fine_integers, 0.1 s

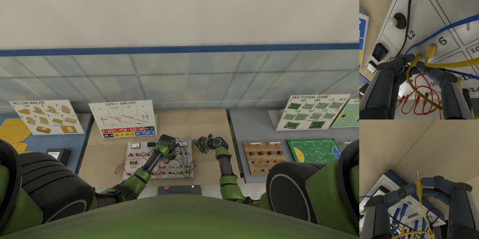R 381 -141 49, 2 15 -99, -59 -80 -14, 7, tips 0 -13 130, 12 11 129, -12 12 130. L 327 103 59, 14 36 -92, -68 -64 -35, 0, tips 0 2 139, 12 -16 148, -12 0 142. Base. Head 0 62. Camera 94 0 1024, 47 0 -88, 0 -100 0
38065,-14068,4940,-28392,9290,413,708,0,-1270,12958,1151,1126,12900,-1152,1170,12987,32653,10319,5890,-25344,10572,69,0,0,153,13932,1151,-1648,14786,-1152,-47,14151,0,0,0,-3,10821

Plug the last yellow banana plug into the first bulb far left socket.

38091,-14061,4920,-28394,9290,420,0,0,-678,12639,1151,725,12723,-1151,827,12762,32583,10407,5778,-25355,10612,145,0,0,236,13922,1151,-1748,14786,-1152,-147,14151,4,-21,0,-8,10822
